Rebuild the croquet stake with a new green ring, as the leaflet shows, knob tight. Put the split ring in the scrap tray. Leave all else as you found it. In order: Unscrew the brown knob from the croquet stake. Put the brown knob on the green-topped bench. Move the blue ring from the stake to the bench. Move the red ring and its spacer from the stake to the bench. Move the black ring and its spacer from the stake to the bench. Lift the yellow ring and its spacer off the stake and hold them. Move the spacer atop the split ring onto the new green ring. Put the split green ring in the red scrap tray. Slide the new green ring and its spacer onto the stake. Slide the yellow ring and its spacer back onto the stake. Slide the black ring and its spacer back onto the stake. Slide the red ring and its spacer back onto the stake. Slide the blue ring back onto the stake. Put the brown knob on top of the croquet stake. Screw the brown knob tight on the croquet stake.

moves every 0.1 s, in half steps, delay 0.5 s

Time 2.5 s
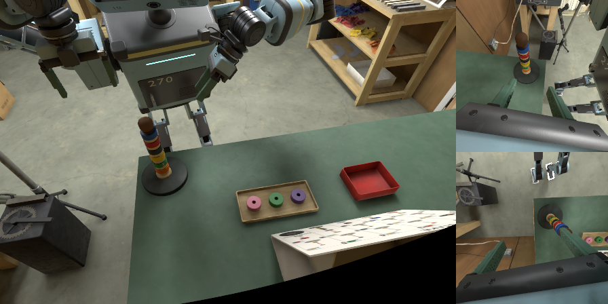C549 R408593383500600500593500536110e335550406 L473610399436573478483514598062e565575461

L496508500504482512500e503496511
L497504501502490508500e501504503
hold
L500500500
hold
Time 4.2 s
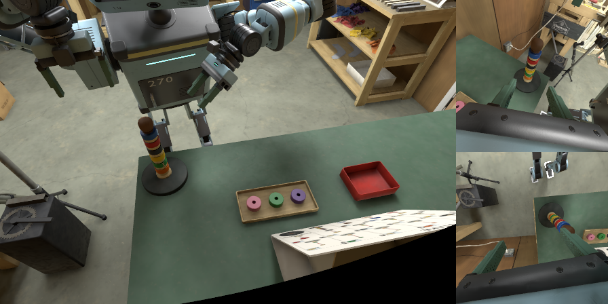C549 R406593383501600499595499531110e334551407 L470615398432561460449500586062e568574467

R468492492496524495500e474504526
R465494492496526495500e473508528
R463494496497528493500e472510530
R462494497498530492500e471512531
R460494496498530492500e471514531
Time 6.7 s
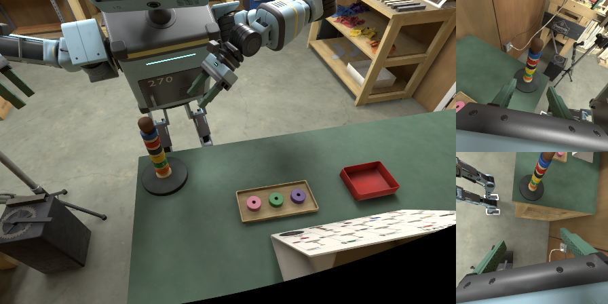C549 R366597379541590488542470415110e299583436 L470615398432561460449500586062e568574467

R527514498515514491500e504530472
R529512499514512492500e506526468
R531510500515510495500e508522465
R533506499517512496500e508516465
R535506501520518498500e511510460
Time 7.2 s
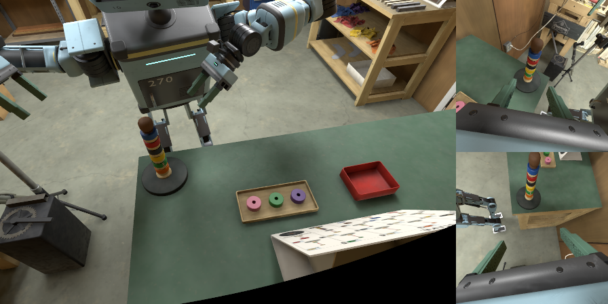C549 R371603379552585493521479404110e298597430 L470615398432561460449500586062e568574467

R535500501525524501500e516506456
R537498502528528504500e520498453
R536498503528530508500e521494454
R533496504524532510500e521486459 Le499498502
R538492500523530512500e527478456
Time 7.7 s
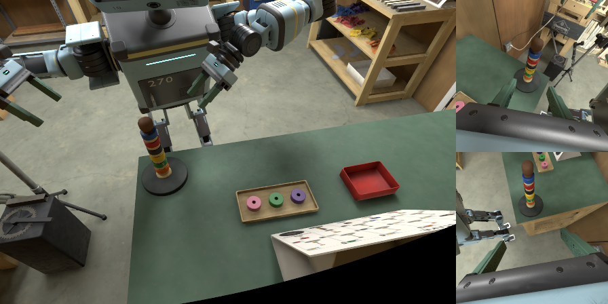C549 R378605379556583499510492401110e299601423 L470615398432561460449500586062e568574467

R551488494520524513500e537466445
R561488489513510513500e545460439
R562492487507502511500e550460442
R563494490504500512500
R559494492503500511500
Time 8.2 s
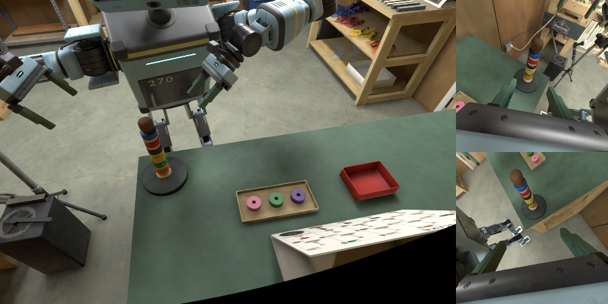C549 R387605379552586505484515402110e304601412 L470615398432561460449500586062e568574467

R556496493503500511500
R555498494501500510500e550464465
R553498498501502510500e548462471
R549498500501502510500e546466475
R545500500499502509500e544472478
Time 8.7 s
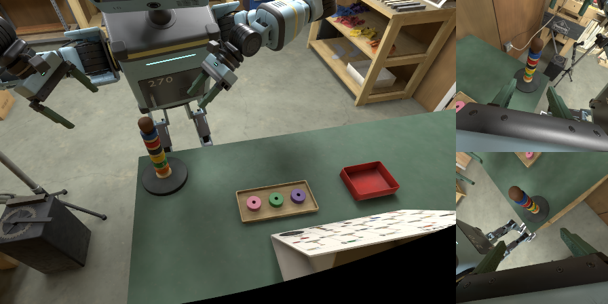C549 R404602377541591510474522406110e317591396 L470615398432561460449500586062e568574467

R542502500498502511500e545472481
R538500503498502511500e541476483
R536500503497502508500e539476487
R531502503499502506500e532482490
R527502502499502506500e531484491
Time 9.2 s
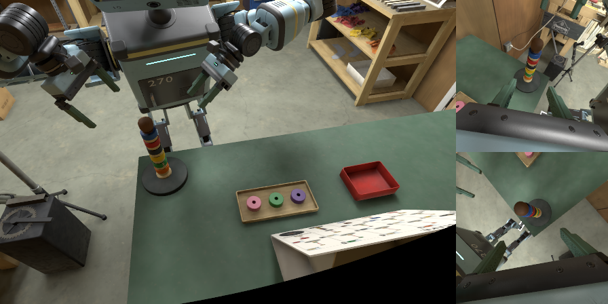C549 R418601376532594511471521407110e330582386 L470615398432561460449500586062e568574467

R524502503499502506500e530484493
R521502501499502506500e524484496
R516502501497502505500
R513502501
R510500504499500502500
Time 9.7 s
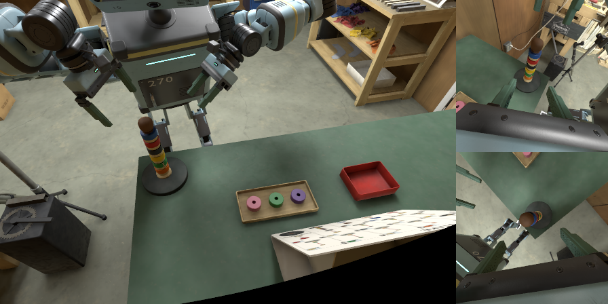C549 R427602376524597509467517407110e341575382 L470615398432561460449500586062e568574467

R506500501
hold
hold
hold
Le504510498
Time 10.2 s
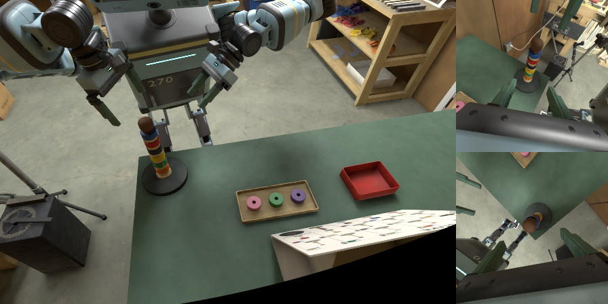C549 R432602377520598507465514407110e348571381 L470615398432561460449500586062e568574467

Le506528490
Le510538487
Le508540486
Le508544486
Le507546485
Le505536489
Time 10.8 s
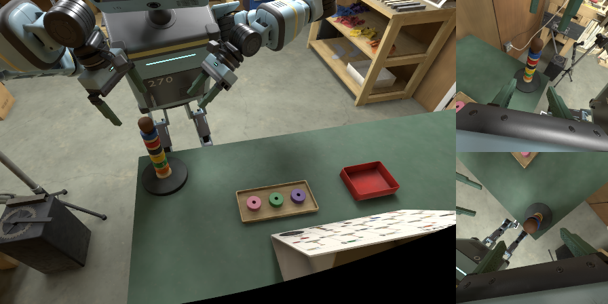C549 R432602377520598507465514407110e349571381 L470615398432561460449500586062e568575467

R500500500
hold
hold
R500500500502514504460
R502502501506530506460
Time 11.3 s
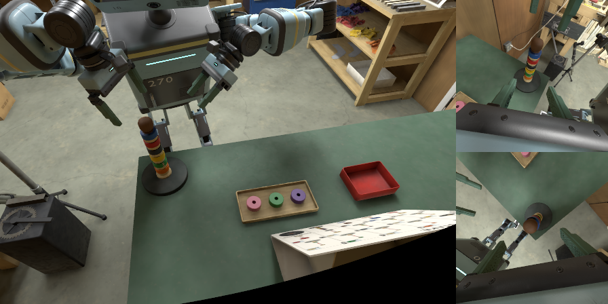C549 R432602377520598507465514407110e349571381 L470615398432561460449500586062e571588463

R505502503506552509460
R506500501510572511471
R508500503509582512500e517480503
R508500503509584512500e518482502 Le498506499
R507500504507586511500e520490498
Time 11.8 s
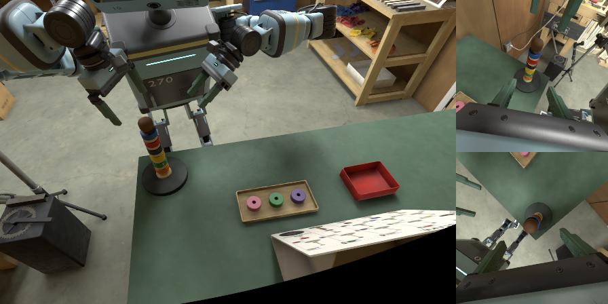C549 R432602377519598507459515410094e349570381 L470615398432561460449500586062e571588463

R507500504507586511500e517492499
R507502504505586510500e518484504
R508500503503586511500e519490500
R508500503503586511500e519490500
R508500503502586508500e518484504
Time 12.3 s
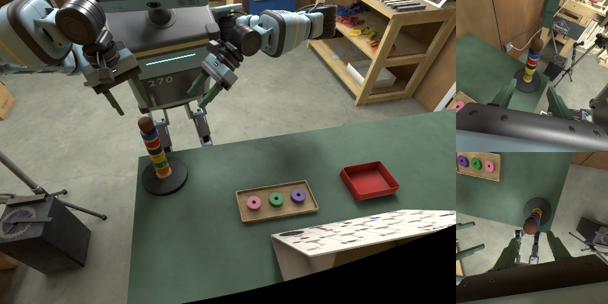C549 R434603377513599505414514451058e353566382 L470615398432561460449500586062e571588463

R507500504500586507500e518490502
R507500504497582508500e518490502
R503500502499564506500e513486506
R502500501500542504500
R502500501499520502500
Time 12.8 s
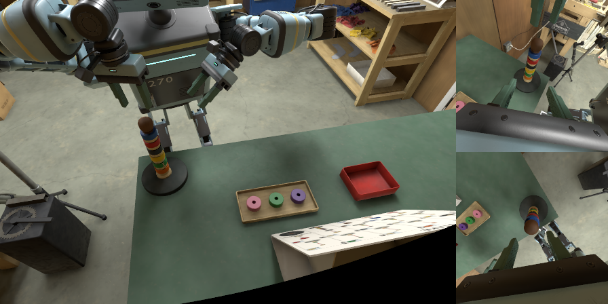C549 R436603378505600503404504529058e358564382 L470615398432561460449500586062e571589463

hold
hold
R498516499
R498536496501500498500
R496564495
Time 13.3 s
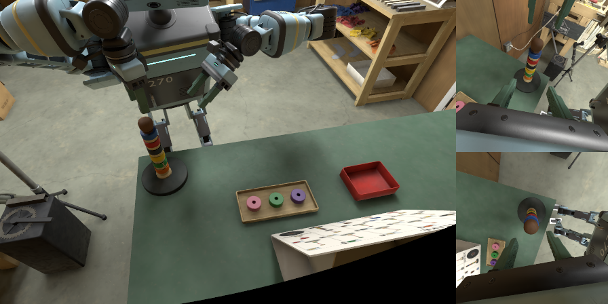C549 R437603379500600500442500581058e362560383 L470615398432561460449500586062e571589463

R498580496
R499570497
R498548499500500500470
R500524500
hold
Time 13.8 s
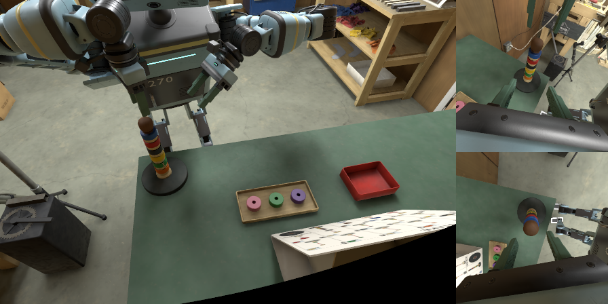C549 R437606379500600500443500582058e361561382 L470615398432561460449500586062e571589463

hold
hold
hold
R499498502500492500500
R500498500500456500500
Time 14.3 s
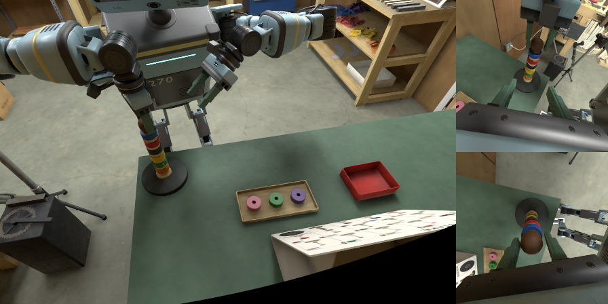C549 R437622378500600500443500582039e360568379 L470615398432561460449500586062e571589463

R500498500500416500500e500514493
R500498500500392500500
R500498500500384500500
R500498500500382500500
R500498500500380500500e504520490
R500498500500382500500
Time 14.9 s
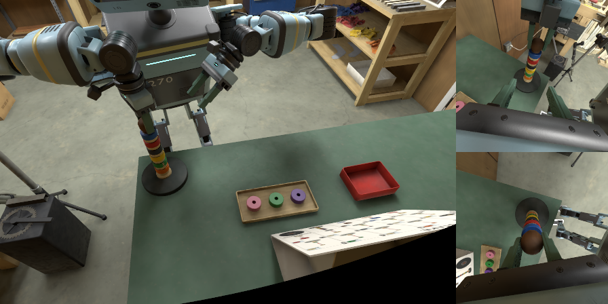C549 R437622378501600500426500568038e360569378 L470615398432561460449500586062e571589463

R500498500500382500500
R500498500500382500500
R500498500500382500500e503520492
R500498500500382500500
R500498500500382500500
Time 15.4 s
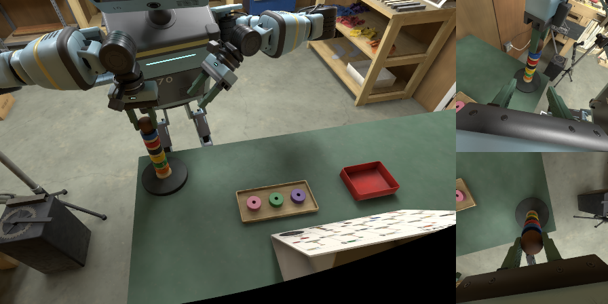C549 R437622378501600500403501477038e360575375 L470615398432561460449500586062e571589463

R502498501500382500500
R502498501500382500500e507520493
R502498501500382500500
R502498501500382500500e508514495
R502498501500382500500
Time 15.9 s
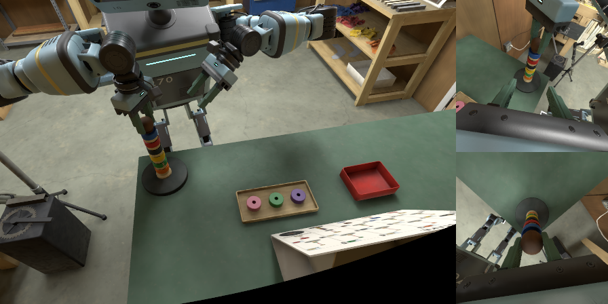C549 R437621378501600501486501401038e361583372 L470615398432561460449500586062e571589463

R502498501500380500500
R500498500500380500500
R500498500500382500500e503518495
R502498501501382498500
R501498503501382498500e504510498
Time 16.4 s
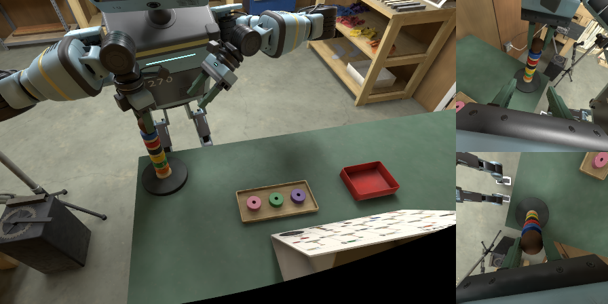C549 R437621378500600501575500433038e363587370 L470615398432561460449500586062e571589463

R501498503501386498500e491480506 Le500500500
R499498502501398498500e480452513
R499498502501436498500e484462511
hold
hold
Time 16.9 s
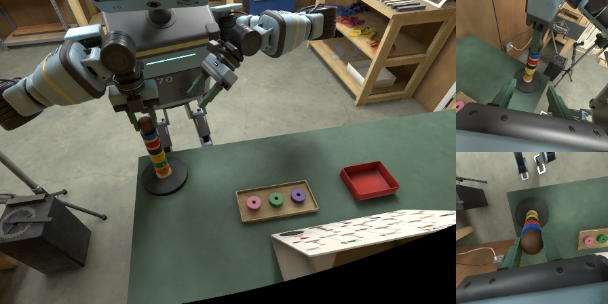C549 R437621378500600501593500536038e365593369 L470615398432561460449500586062e571589463

hold
R500498500500512500540
R499498502500530500540
R499500502501566498540
R500502500501600498531e493480507
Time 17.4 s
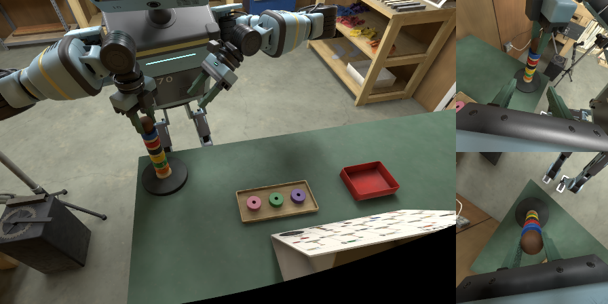C549 R437621378500600500547499588038e363586371 L470615398432561460449500586062e571588463

R501500498502616501500
R500498500500618500500
R500500500500618500500e492476509
R500500500500618500500
R500498500500620500500
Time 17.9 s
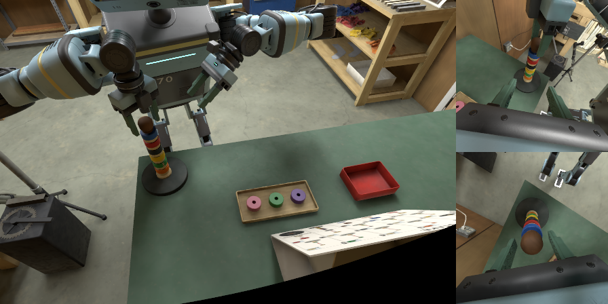C549 R437621378501600501574499567079e362584371 L470615398432561460449500586062e571588463

R500500500500618500500e494476510
R500500500500618500500
R500500500500618500500e493474512
R500500500500618500500
R500500500500618500500e496472514
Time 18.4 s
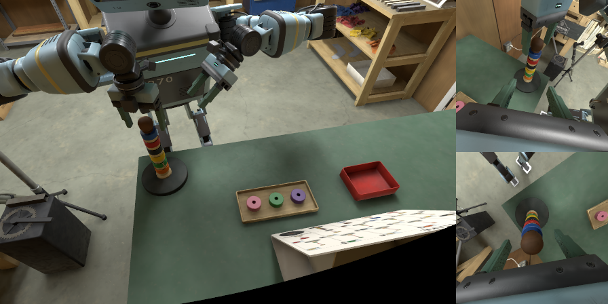C549 R437621378500600501597500474088e361579373 L470615398432561460449500586062e571589463

R500500500500618500500
R499500502500620500500
R499500502500620500500e498472515
R500500500500618500500
R500498500500618500500e500468519
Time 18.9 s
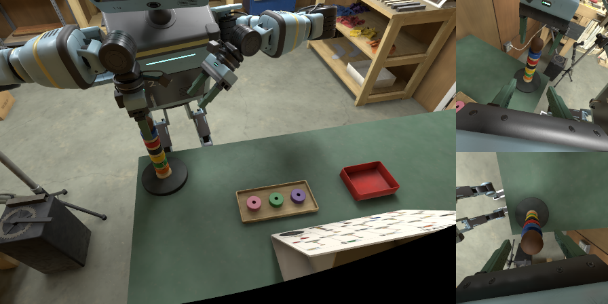C549 R437621378500600501521501402088e360573376 L470615398432561460449500586062e571589463

R500500500500618500500
R500500500499618502500
R498500499499616502500e505466522
R500500500500618500500
R500498500500616500460
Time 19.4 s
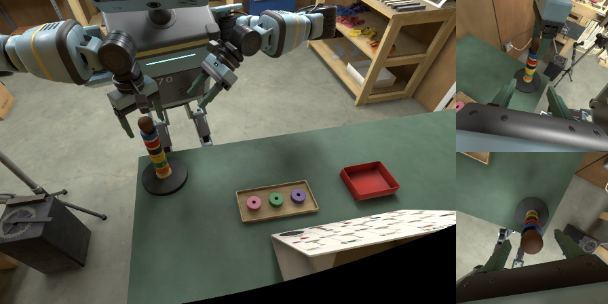C549 R437621378501600501422501438088e360565380 L470615398432561460449500586062e571588463

R500500500500602500460e499498502
R500500500500580500460e494524482
R498502499500546500463
R498500499500518500500
R499500502
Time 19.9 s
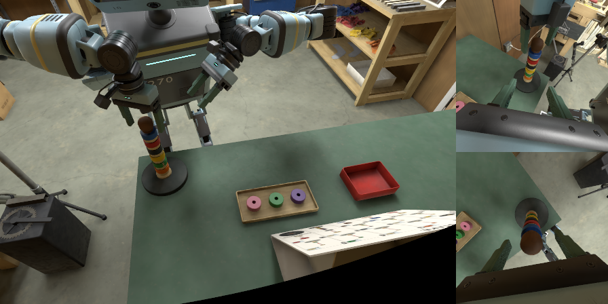C549 R437621378500600501414500551087e361556386 L470615398432561460449500586062e571589463

hold
hold
hold
R499500502500454500500e497528482
R499500502500408500500
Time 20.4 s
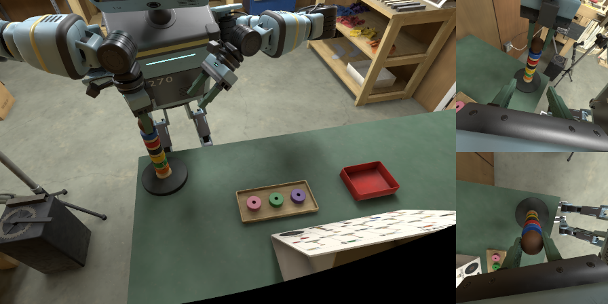C549 R437621378501600501448500586039e360558384 L470615398432561460449500586062e571588463

R499500502500388500500
R499500502500382500500
R499500502500378500500
R499500502500378500500e501526487
R499500502500378500500
R499500502500378500500
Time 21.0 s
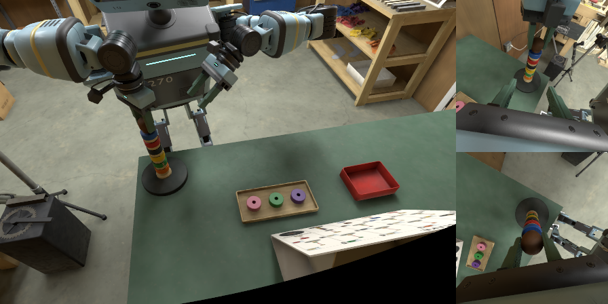C549 R437621378501600500412500548038e359565380 L470615398432561460449500586062e571588463

R499500502500378500500e500524488
R497500501500380500500
R497500501500378500500
R497500501500380500500e502526489
R497500501500380500500
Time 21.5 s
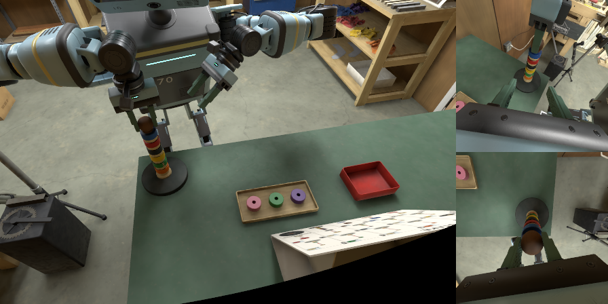C549 R437621378501600501412501452038e360571377 L470615398432561460449500586062e571589463

R497500501500378500500e503520492
R497500501500378500500
R497500501500380500500
R497500501500378500500
R498500499500378500500e504520493
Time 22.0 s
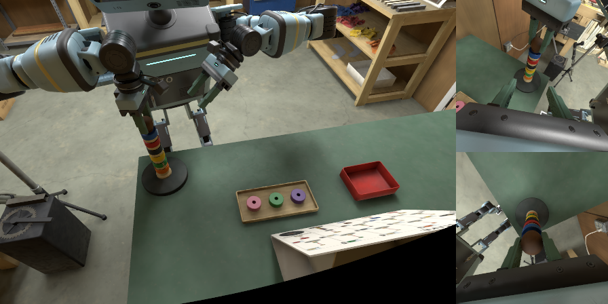C549 R437621378501600501504501400038e361578374 L470615398432561460449500586062e571589463

R498500499500378500500
R498500499500380500500
R498500499500380500500e501522494
R498500499500382500500e502514497
R498500499500384500500e495488504
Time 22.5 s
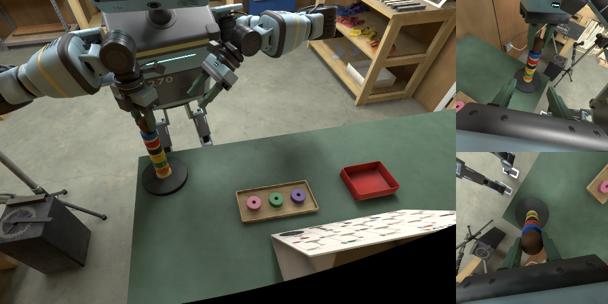C549 R437621378500600501591500459038e362584371 L470615398432561460449500586062e571589463

R500500500500396500500e492484505
R500500500500436500500
hold
hold
hold
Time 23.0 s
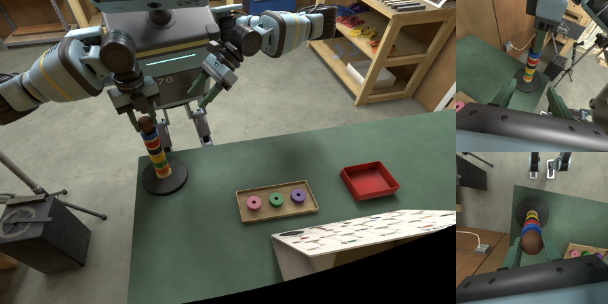C549 R437621378500600500577500564038e364589370 L470615398432561460449500586062e571589463

R500500500500512500540e495486504
R500500500500530500540e489470510
R500500500500566500540
R500500500500600500527e490478508
R500498500501614498500
